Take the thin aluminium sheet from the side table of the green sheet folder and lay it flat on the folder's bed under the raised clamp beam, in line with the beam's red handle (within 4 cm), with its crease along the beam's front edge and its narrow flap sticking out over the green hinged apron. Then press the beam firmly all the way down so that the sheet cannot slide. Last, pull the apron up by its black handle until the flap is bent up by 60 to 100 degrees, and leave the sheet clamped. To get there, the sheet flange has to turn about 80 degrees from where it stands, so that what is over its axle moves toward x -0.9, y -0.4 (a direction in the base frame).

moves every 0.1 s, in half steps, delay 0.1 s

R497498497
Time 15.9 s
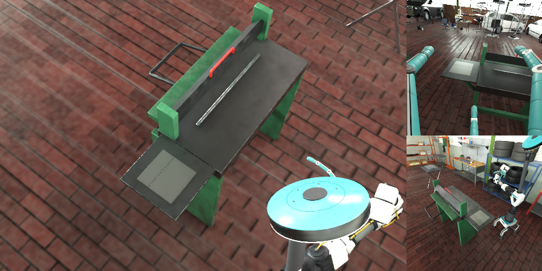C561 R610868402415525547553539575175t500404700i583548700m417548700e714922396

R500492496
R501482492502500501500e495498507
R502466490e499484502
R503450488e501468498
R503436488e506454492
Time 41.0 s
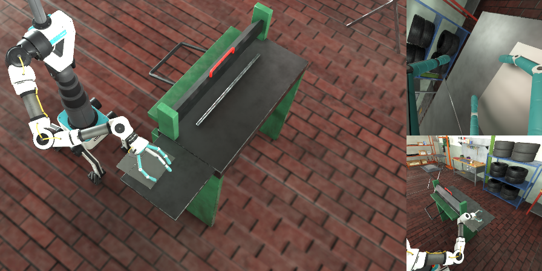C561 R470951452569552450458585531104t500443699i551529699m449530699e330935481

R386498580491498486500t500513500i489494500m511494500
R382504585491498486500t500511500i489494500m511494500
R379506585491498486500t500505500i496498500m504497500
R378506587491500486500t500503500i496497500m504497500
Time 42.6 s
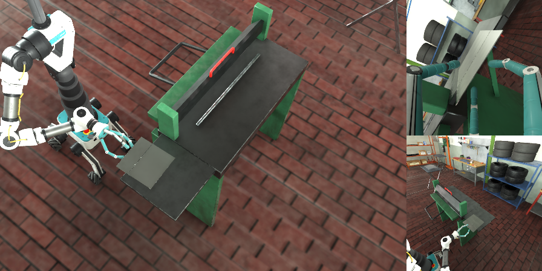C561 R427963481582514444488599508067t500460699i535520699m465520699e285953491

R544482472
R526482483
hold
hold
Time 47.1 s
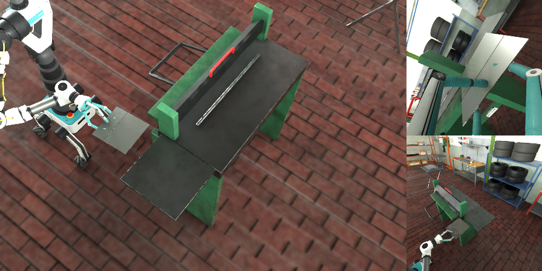C561 R401952517583514446488599507065t500524677i535530699m465530699e261952518

B499513499
B498522499
Rt500511496 B497531500
Rt500510497 B496539500
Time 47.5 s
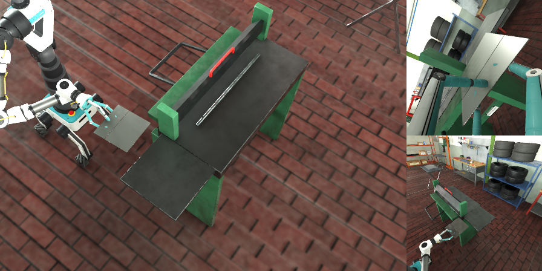C561 R403952521583514446488599508065t500524677i535530699m465530699e263952522

B495546499
Rt500513493 B494552499
Rt500515489 B493558499
Rt500517486 B492563499
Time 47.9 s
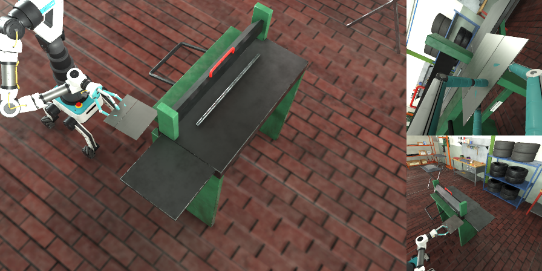C561 R414952539583514446488599507068t500526680i535532700m465532700e273953539

B492567499
B491569500
B491571499
B491572499
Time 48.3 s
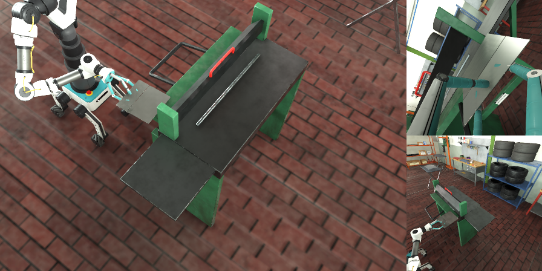C561 R428952564583514446488599507070t500527678i535533700m465533700e286953564

B492572499
B492570499
B492567499
B492563499
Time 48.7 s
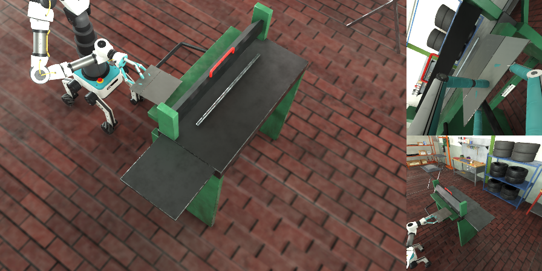C561 R442952590583514445488599507070t500527678i535533700m465533700e301952590

B493558499
B494552500
B494546500
B495539499
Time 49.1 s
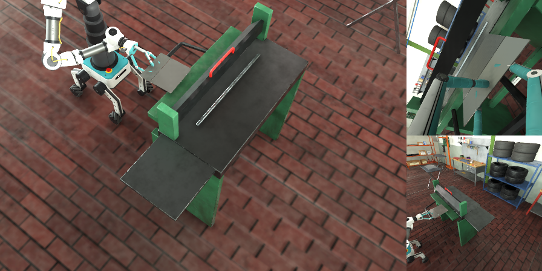C561 R454952611582514445488599507070t500527678i535533700m465533700e312952612

B496531499
B497522500
B498514500
hold
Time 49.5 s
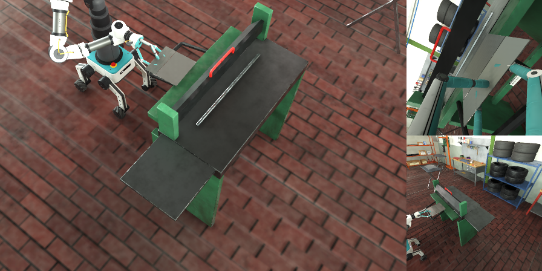C561 R460952622582514445488599507070t500527678i535533700m465533700e318952624

hold
hold
hold
hold
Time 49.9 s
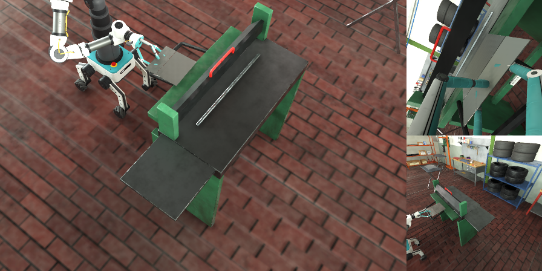C561 R460952622582514445488599508070t500527678i535533700m465533700e319952625

hold
R538494512499502499500
R574492519
R606490525499504499500
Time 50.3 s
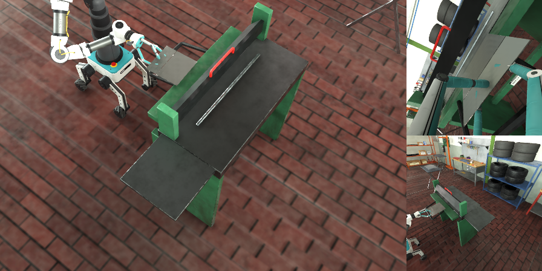C561 R464952623582514445489599507070t500527678i535533700m465533700e324954627

R618490528500504500500
R621488528500504500500
R618488525500504500500
R603494514
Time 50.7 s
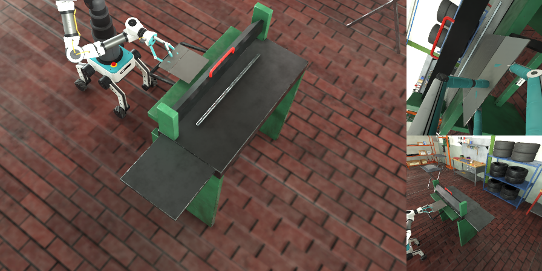C561 R480951626581514443489599508070t500527678i535533700m465533700e339958631

R586500500
R569506483
R558510472
R548516471
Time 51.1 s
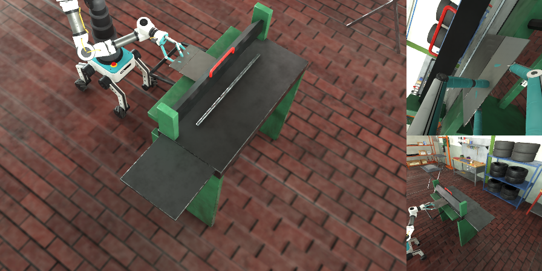C561 R494952626580514442488599508070t500527678i535533700m465533700e353959635

R539520474
R525524483499500499500
R514524491
R506516500
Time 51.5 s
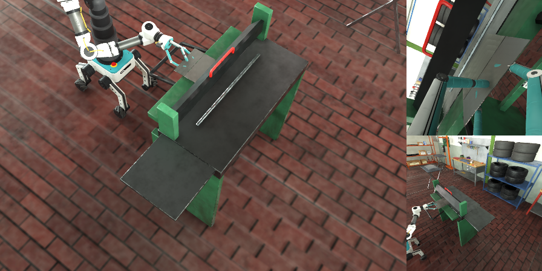C561 R500956621580514442489599508070t500527678i535533700m465533700e357958636

R500508503
hold
hold
hold
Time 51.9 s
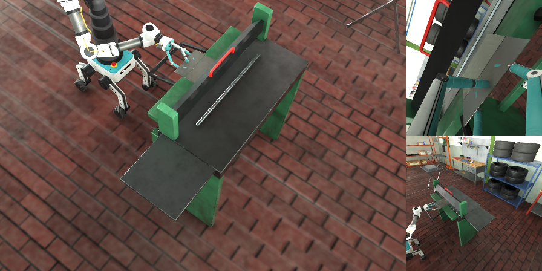C561 R500958621580514442489599508070t500527678i535533700m465533700e357958636

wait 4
R499496501
hold
hold
Rt500481512i518510500m482510500
Ri517510500m483510500
Rt500481511i520512498m480512498
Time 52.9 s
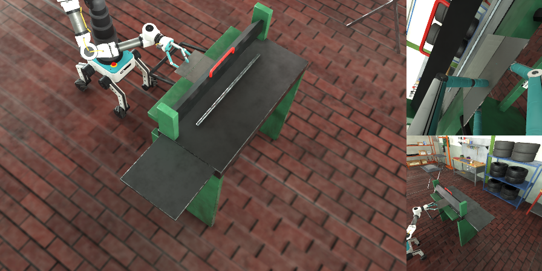C561 R500957621580513442489599508077t500520684i544537700m456537700e357958636

R500500503t500479509i515506499m484507499
R500500503501500501500t500479509i512499501m488499501
Rt500478508i509496502m491496502
Rt500478506i508497501m492497501
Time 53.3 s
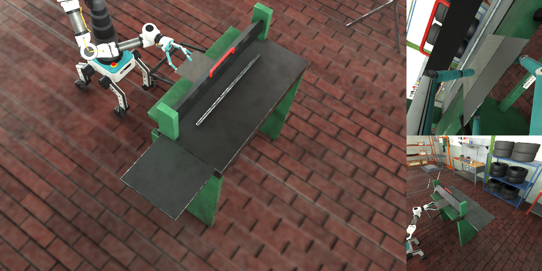C561 R500958621580514442489599508097t500490698i564544700m435544700e357958636

Rt500477504i508500500m492500500
Rt500477504i508502500m492502500
Rt500476502i507503500m493503500
Rt500476500i507503499m493504499
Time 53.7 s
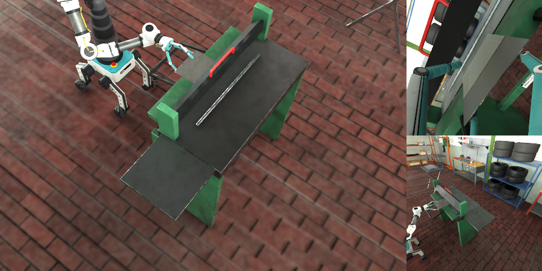C561 R500958621580514442489599508129t500460704i575544700m425544700e357958636

Rt500479499i507504499m493504499
Rt500481498i507504499m493504499
Rt500483497i506503499m495503499
R499500504t500487496i503502499
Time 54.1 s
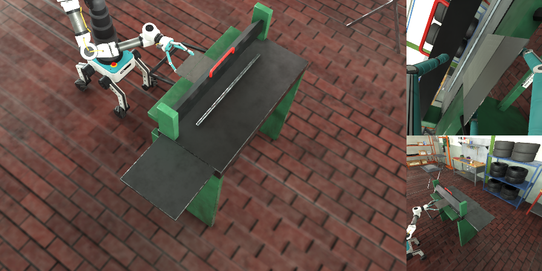C561 R500958621580514442489599508162t500432703i584549699m416549699e357958636

R496510507507500510500
R493522510514500520500t500497499
R490530513522500529500
R488536516523500534500
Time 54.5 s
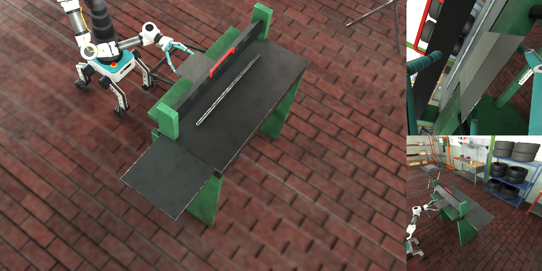C561 R499960622579521443483598513172t500422699i586550698m414550699e358958636

R488538516525500535500
R488540516526500536500
R489540517526500536500
R489540517525500535500
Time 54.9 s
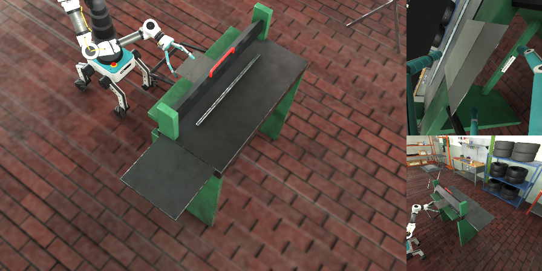C561 R497968624573543447466591525172t500421699i586550698m414550699e360957636

R492540514519500527500
R494540509
R497534506
R500526503
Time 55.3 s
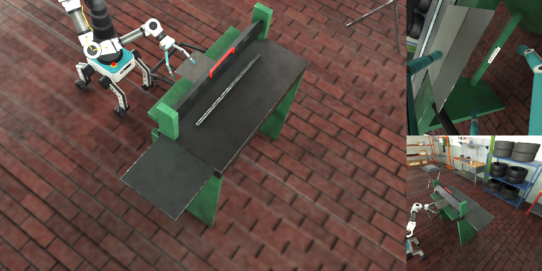C561 R496976625566557452454582533172t500421699i586550698m414550699e363955636

R500520503
R501516501
R506512497
R510510493t500502500
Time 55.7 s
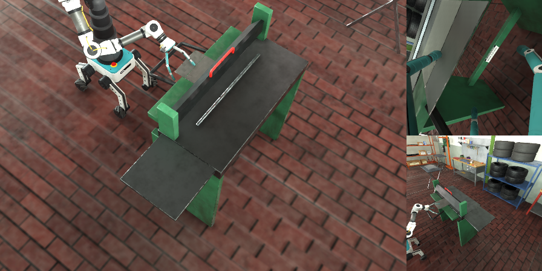C561 R496979626566557452453582533173t500420699i586550698m414550699e363956636

R525508483500500500500t500505501
R536506474t500508502
R548504465t500511503
R550504462t500514503
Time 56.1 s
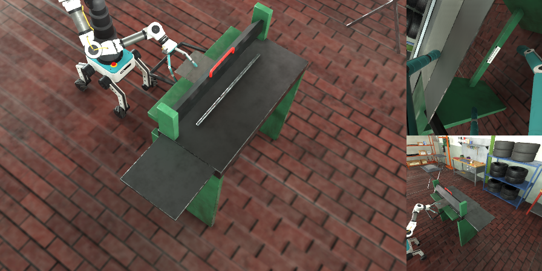C561 R500980623567556451454583533174t500418699i586550698m414550699e365955636

R553504460t500517503
R553506460t500517502
R553508460t500517502
R552510461t500515502
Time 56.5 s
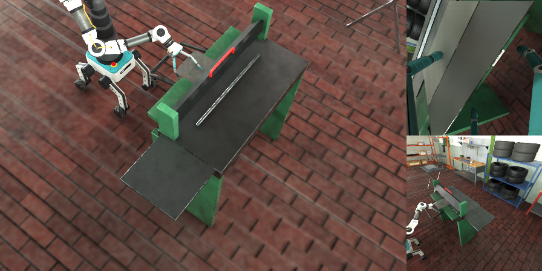C561 R509979616567555451455583532170t500424700i586550698m414550699e372951637

R543512467t500512502
R535512473t500509502
R527512478t500507502
R522510483t500506501
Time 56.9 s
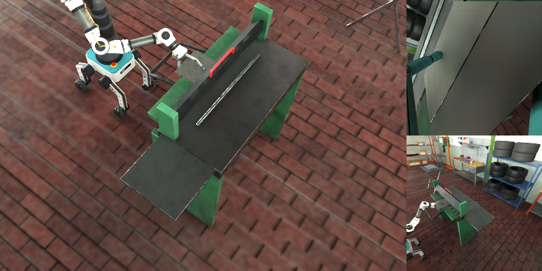C561 R514979612568555451455583532171t500423700i586550698m414550699e376949637

Rt500506501
R507508493
Rt500508501m499500500
Rt500509501
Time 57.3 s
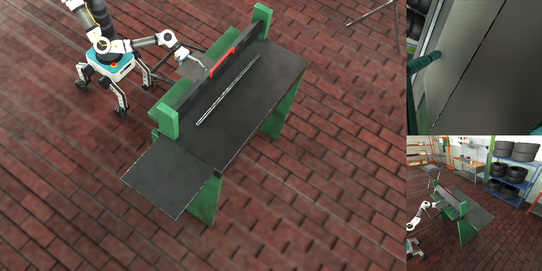C561 R517979611567556451455583532172t500420699i586550698m414550699e378948638

R501506499t500511501
Rt500512502
R500504500t500512503m501499500
R500488500t500512503m502499499
R496472501t500512503i500499500
R480470514
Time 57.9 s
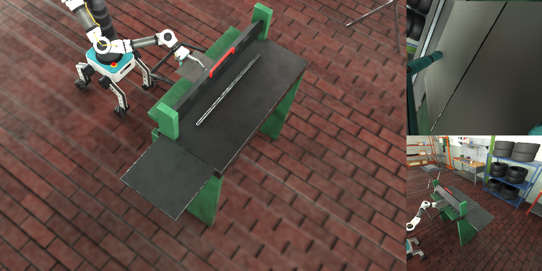C561 R517979610567555451455583532170t500423700i586550698m415549698e378948637

R461478529t500507501m498501500
R443486542t500499499m498501501
R437490548t500487497i500501500
R434494551t500489497
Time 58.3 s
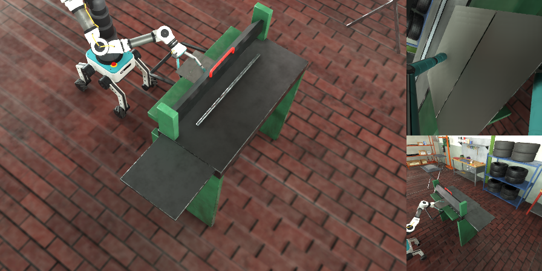C561 R510975615567557452454582533169t500426700i586549698m413550698e373949635

R434496551t500495499
R451496536t500501500
R471496522
hold
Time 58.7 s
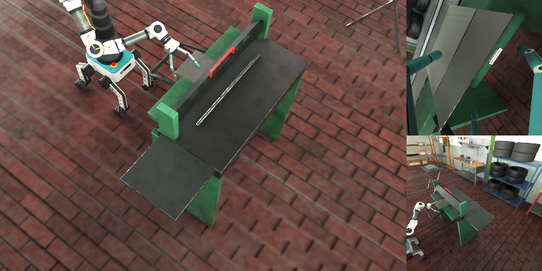C561 R502975621567557452454582533173t500421699i586550698m413550699e368952634

hold
hold
R479498516
R462500525
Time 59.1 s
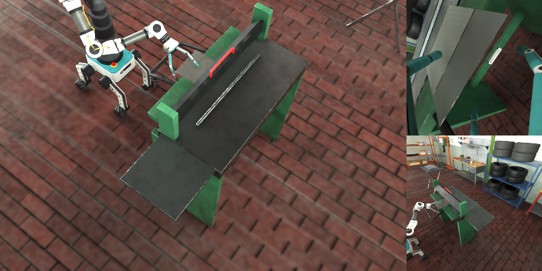C561 R501975621566557452454582533173t500421699i586550698m413550699e367952634

R461506526
R475510517
R490518510
R497520506
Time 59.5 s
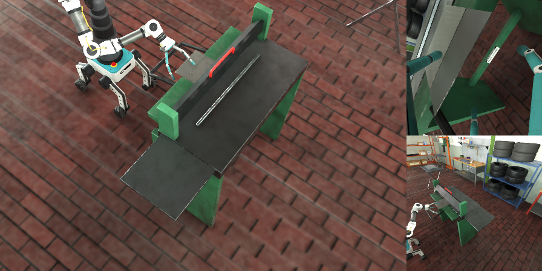C561 R495976624566557452454582534173t500421699i586550698m413550699e363954634

R500520503
R501520501
R508514497
R517510491t500502501
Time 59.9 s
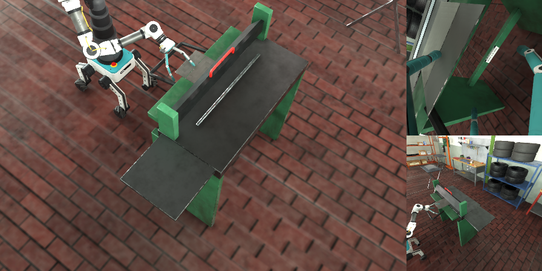C561 R496980624567557452454582533175t500418698i586550698m413550699e362955635

R525506485t500506502
R529504481t500511503
R529502481t500515504
R529504481t500518504
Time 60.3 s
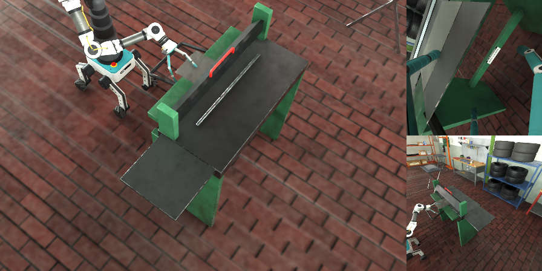C561 R499980622567556451454583533174t500419699i586550698m413550699e364954635

R528506480t500518503
R529510478t500517502
R529510478t500514500
R531512480t500511500
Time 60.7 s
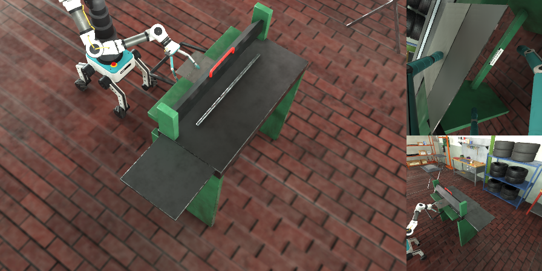C561 R504979619568555451455584532171t500424701i586550698m413550699e367953635

R531514480t500507499
R531512480t500504500
R529510478t500503501
R529508478t500504503
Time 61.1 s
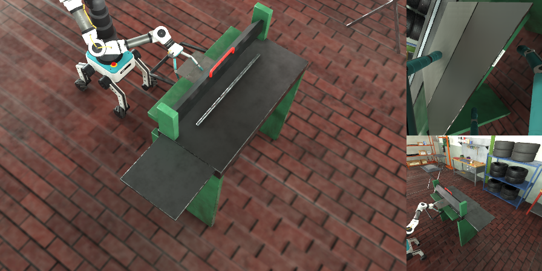C561 R508979616567555451455583532172t500422698i586550698m413550699e371951636

R529506481t500505505
R529504481t500506505
R529504481t500510504
R528506480t500514501
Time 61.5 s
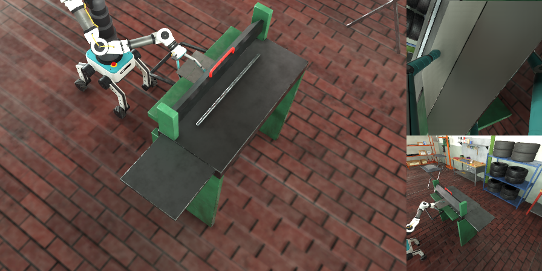C561 R513980613567556451455583533175t500418701i586550698m413550699e375949636

R520506486t500507499
Rt500502498
R506508497t500502498
Rt500505499
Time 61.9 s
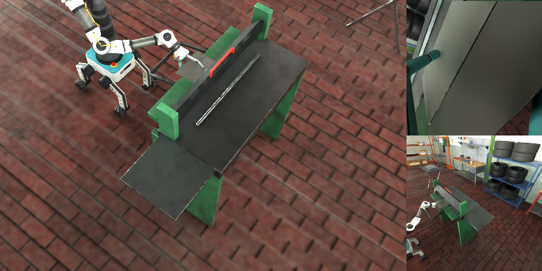C561 R516980611567556451455583533175t500417698i586550698m413550699e378948637

Rt500510500
Rt500514502
R500500503t500515504
R499486501t500510504
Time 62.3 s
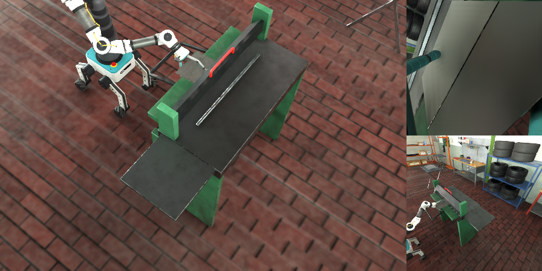C561 R516980610567556451454583533173t500420697i586550698m413550699e378947637

R496472504t500507505
R479472516t500507504
R459478530t500503502
R444486543t500497499
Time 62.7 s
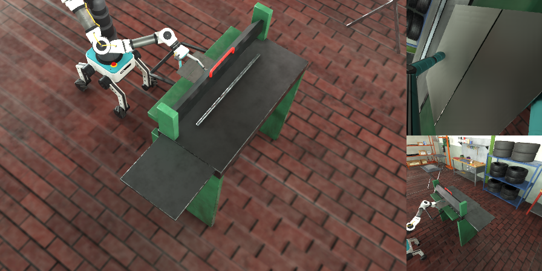C561 R514976612566557452454582533168t500428703i586550698m413550699e377947635

R437490548t500494497
R437494548
R436496549e453528499
R436496549
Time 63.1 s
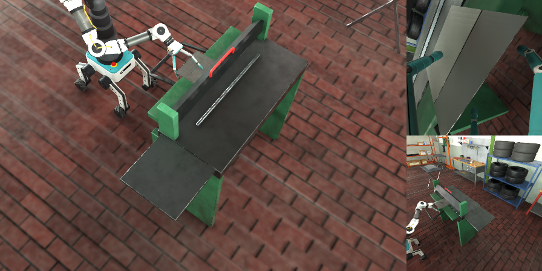C561 R505975618566557452454582533172t500422700i586550698m413550699e371950634

R437498548
R455504535
R473514522
R490520510
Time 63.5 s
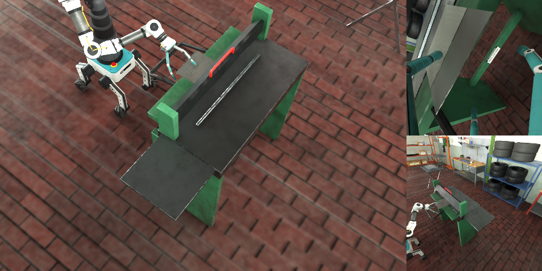C561 R496976624567557452454582533172t500422700i586550698m413550699e364954634

R497524506
R500526503
R501524501
R510520496t500501500
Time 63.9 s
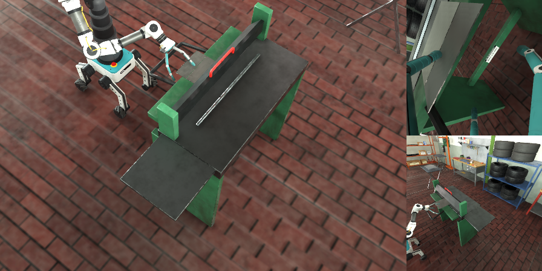C561 R496979625567557452454582533174t500419699i586550698m413550699e363955635

R517514488t500506500
R525510483t500511501
R531506480t500517503
R532506478t500520504
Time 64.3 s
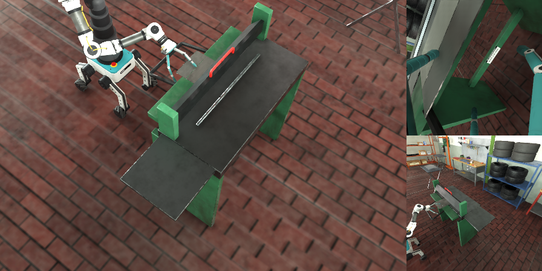C561 R498980623567556451455583533175t500417698i586550698m413550699e363955635

R532508478t500518504
R531512477t500517504
R531514477
R532514475
